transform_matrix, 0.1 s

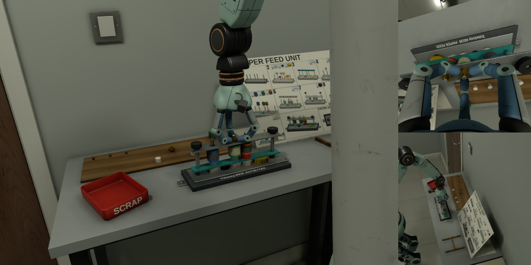R 402 65 88, 0 -1 -100, 69 73 -1, 17, tips 0 -17 133, 14 8 133, -14 8 133. Base. Camera -199 371 357, 89 -31 -34, -36 -93 -7
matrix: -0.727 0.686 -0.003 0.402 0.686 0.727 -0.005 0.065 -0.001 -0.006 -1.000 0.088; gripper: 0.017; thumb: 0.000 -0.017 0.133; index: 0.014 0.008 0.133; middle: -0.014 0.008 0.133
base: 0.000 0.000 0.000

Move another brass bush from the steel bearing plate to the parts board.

matrix: -0.727 0.686 -0.004 0.402 0.686 0.727 -0.005 0.065 -0.001 -0.007 -1.000 0.087; gripper: 0.003; thumb: 0.000 -0.016 0.131; index: 0.011 0.006 0.130; middle: -0.011 0.006 0.130
